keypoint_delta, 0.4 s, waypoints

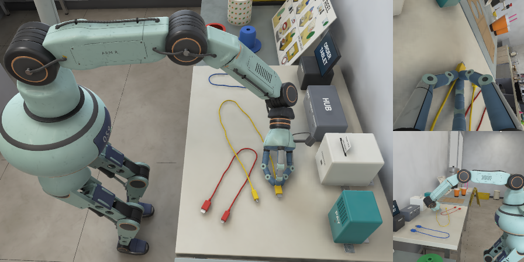R 191 798 454, -10 50 -86, -89 -43 -14, 2, tips 0 -9 145, 7 4 145, -7 7 146. Base. Camera 812, -4 78 63, 100 5 0

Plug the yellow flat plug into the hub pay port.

R500493501495499499503503501t500501499i498498499m504494497 B500500500
